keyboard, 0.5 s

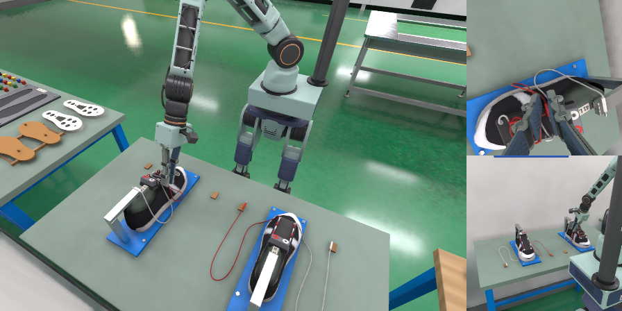R -198 569 464, -20 89 -40, -41 -45 -80, 12. Base. Camera 698, 1 71 71, 100 -2 0

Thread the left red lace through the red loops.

> f1 x12
